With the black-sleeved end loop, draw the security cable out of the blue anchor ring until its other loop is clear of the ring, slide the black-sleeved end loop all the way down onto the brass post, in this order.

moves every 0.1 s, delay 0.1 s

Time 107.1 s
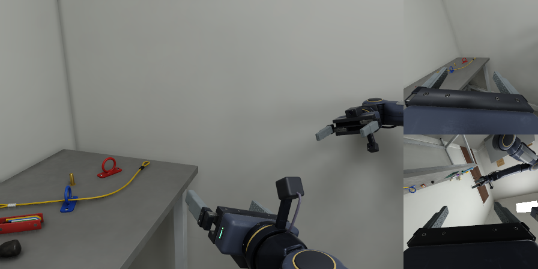C519 R588575456429507430564467431110e684560441 L509574374465507594589534530110e593564275

hold
B503501502
B511503509
R499500500 L499500500 B522507518
B533511526
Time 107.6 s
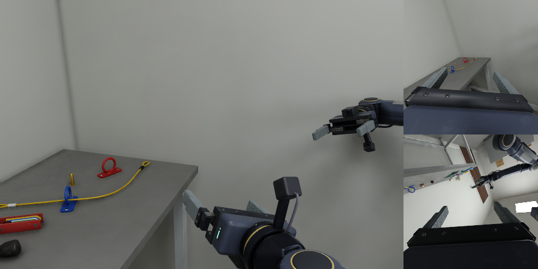C519 R584574457430507429566467432110e681560443 L506574373464507593588534532110e593564276

B542515534
B550518540
B557521546
B560522549
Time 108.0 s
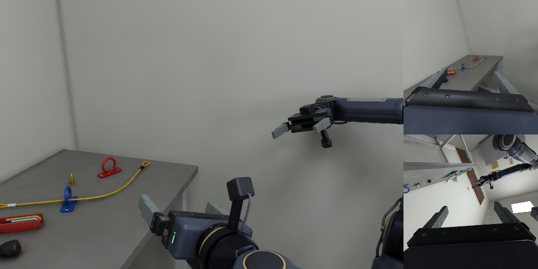C519 R556575462438507422572467439110e657560457 L487574371454507589585534541110e584564282

B563523552
B564523552
B563523552
B560522549
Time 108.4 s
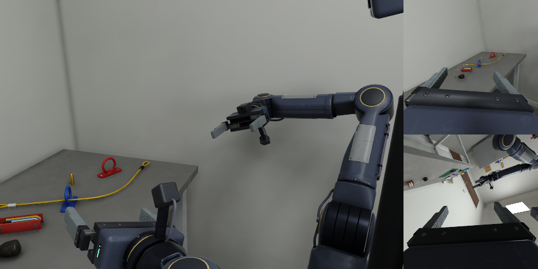C519 R515575464450507414581467451110e616560474 L461574363442507581578534553110e570564290

B554519544
B546516538
B538513531
B527509522
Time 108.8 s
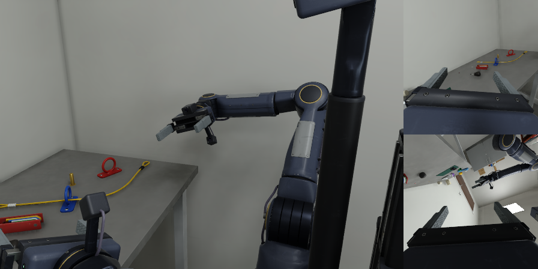C519 R481575460461507408586467461110e579560483 L440574354432507573571534562110e557564295

B517505514
hold
hold
hold
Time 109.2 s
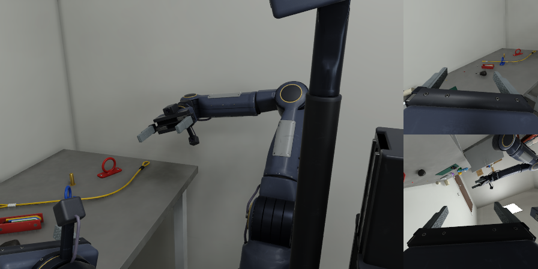C519 R472575459464507407587467464110e566560485 L435574351430507571568534565110e553564297

hold
R500501499503500500460
R501502499506501500460
R502502499509501500460
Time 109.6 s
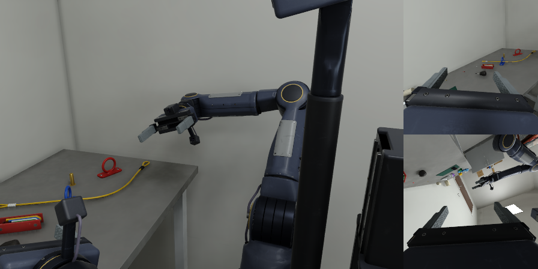C519 R473575459464510407587468463110e566559485 L435574351430507571568534565110e553564297

R502503500511501500500
R501504501514501500460
R501505502516501500461
R501506502517502499500
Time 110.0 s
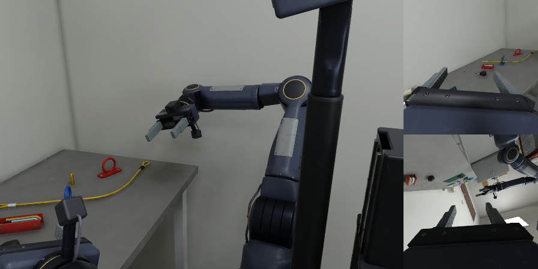C519 R473577459463526411587475456070e566555479 L435574351430507571568534565110e553564297

R501506504518502499500
R499506505518502499500
R498506506518502499500
R498506507518502498500
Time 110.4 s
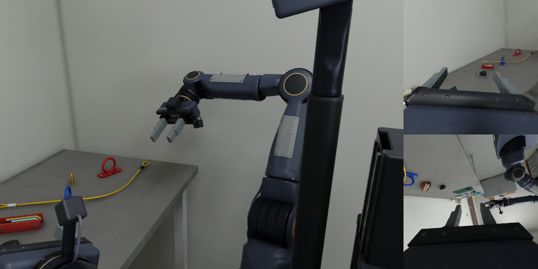C519 R473579461460548422585486449044e564548468 L435574351430507571568534565110e553564297

R498506509518502498500
R497505510518502498500
R496505511518502497500
R495505512518501497500
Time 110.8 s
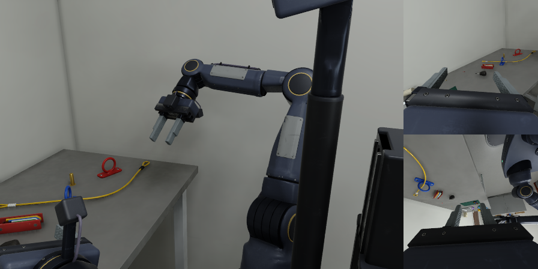C519 R472582465460568439583498444044e565547466 L435574351430507571568534565110e553564297

R494504513518501497500
R494504514518501497500
R494504515518501496500
R493504516517501496500
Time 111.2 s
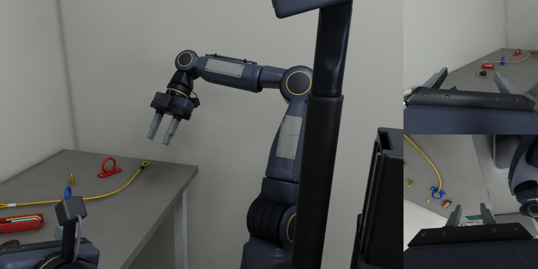C519 R470584471463584459582509444044e562545463 L435574351430507571568534565110e553564297

R492504518518501496500
R491504519518500495500
R490504519518500494500
R489504520517500494500
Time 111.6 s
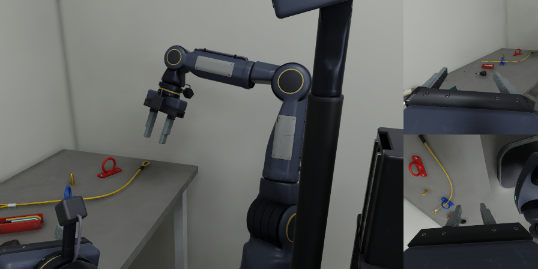C519 R466586479470594483583517447044e556542458 L435574351430507571568534565110e553564297

R488504521517499494500
R487505523517498494500
R485506524517497493500e466496477
R485508526516497492500
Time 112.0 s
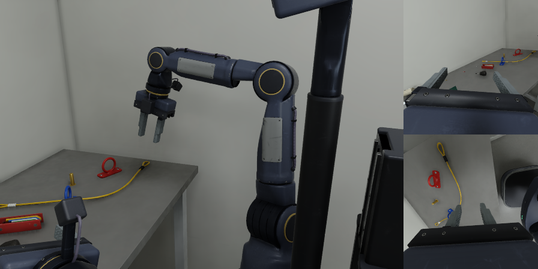C519 R461588488479598506586522453044e544539450 L435574351430507571568534565110e553564297

R482510528516497492500
R482514530515496491500
R481517533515495490500
R481522536513495489500
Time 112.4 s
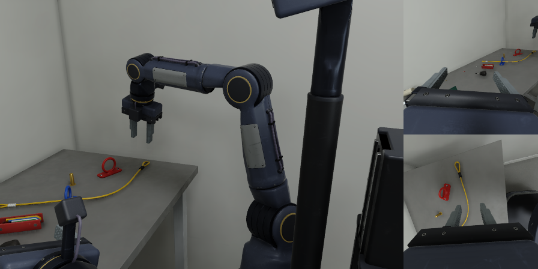C519 R453593500491596527591519463044e527540443 L435574351430507571568534565110e553564297

R482526538512495489500
R484530538510494489500
R488530535507494491500
R492528531504496492500
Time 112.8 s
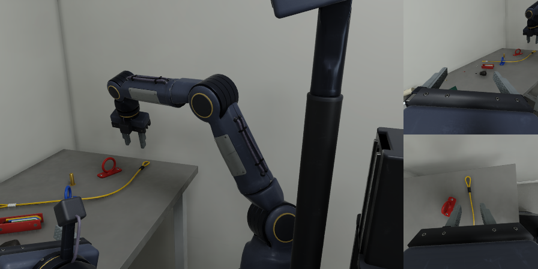C519 R446604516504591541596508473044e507547443 L435574351430507571568534565110e553564297

R495524524503497494500
R498517517502498496500
R499512511501498497500
R500506506
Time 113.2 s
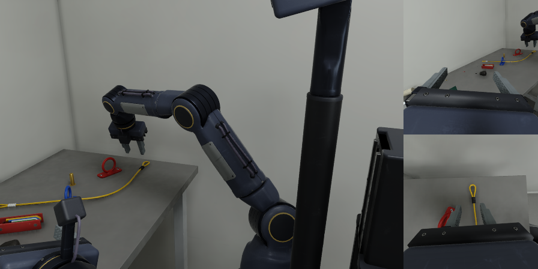C519 R444614525510589545597500477044e497554448 L435574351430507571568534565110e553564297

hold
hold
hold
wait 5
R504504502
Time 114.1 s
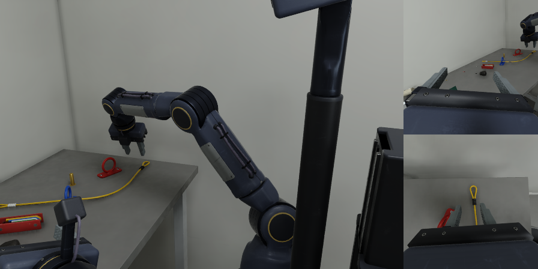C519 R444615526510589545598500478044e496555448 L435574351430507571568534565110e553564297

R506511506
R508519509
R508523510500501500500
R507522508
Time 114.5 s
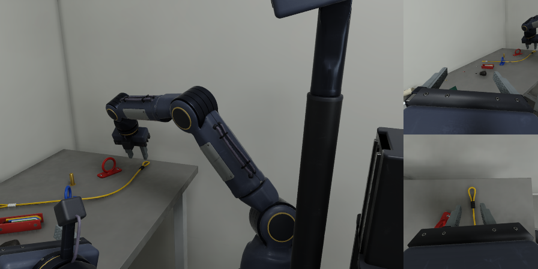C519 R446621529511589545597500478044e496555449 L435574351430507571568534565110e553564297

R506520506
R504516503
R502512501
R501506500
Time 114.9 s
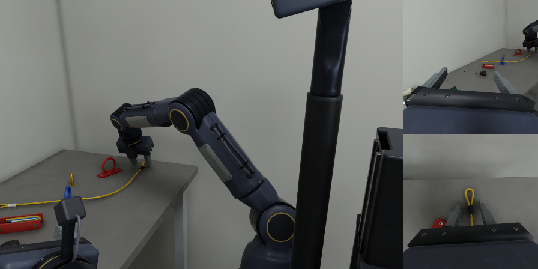C519 R448629531511589545597500477044e495557451 L435574351430507571568534565110e553564297

hold
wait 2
R500499500500500500460
R501499500500500500460
R501500500500500500460
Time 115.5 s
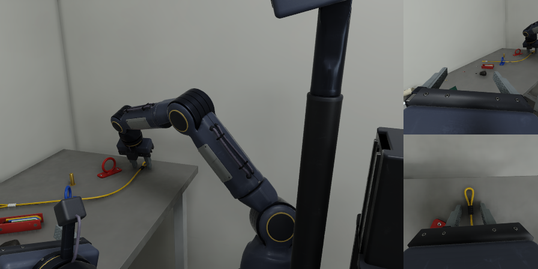C519 R448630531511589545597500477044e494557451 L435574351430507571568534565110e553564297

hold
R500499500500500500467
hold
hold
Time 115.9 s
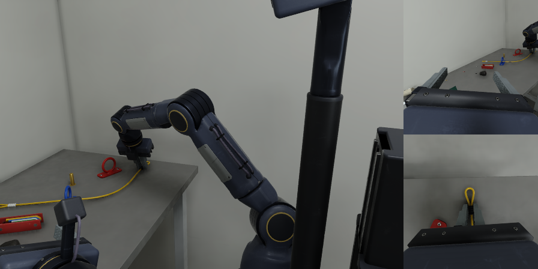C519 R448630532511589545597500477012e494557451 L435574351430507571568534565110e553564297

hold
R504496500
R509491502500499500500
R515485504500497501500
R521479506500493500500
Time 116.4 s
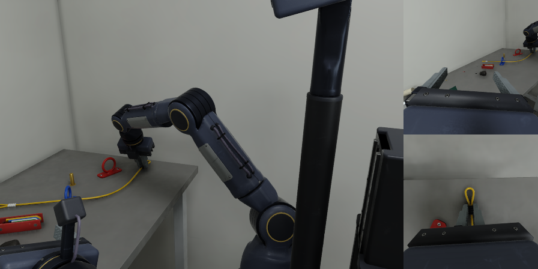C519 R449629532511589545597500477012e495556451 L435574351430507571568534565110e553564297

R527472506500490500500
R532466505500487500500
R535462504500485500500
R537460504500485500500
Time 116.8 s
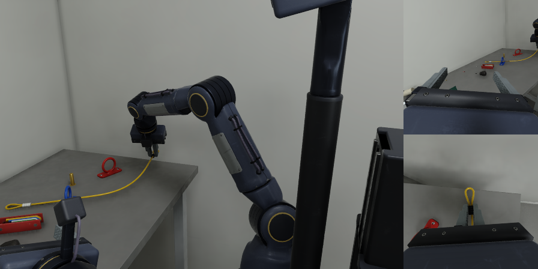C519 R460618534504589546600500491012e509548452 L435574351430507571568534565110e553564297

R538461505500485500500
R538463507500486499500
R538463509500486499500
R534465510500487500500
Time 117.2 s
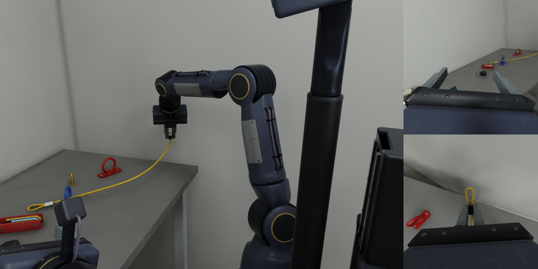C519 R475601536494589546599500514012e533541454 L435574351430507571568534565110e553564297

R528468511500489500500
R521471511500490500500
R511477509500493500500
R502482507500494500500
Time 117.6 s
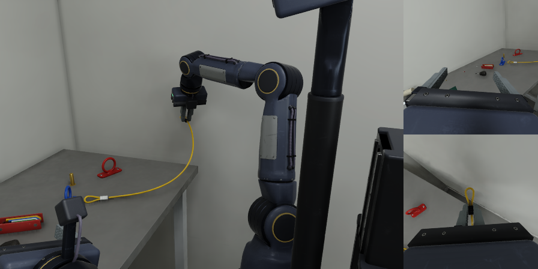C519 R487588541486589544595500531012e548541457 L435574351430507571568534565110e553564297

R492487504500494499500
R481492501500494500500
R471497498500492500500
R463502495500489500500
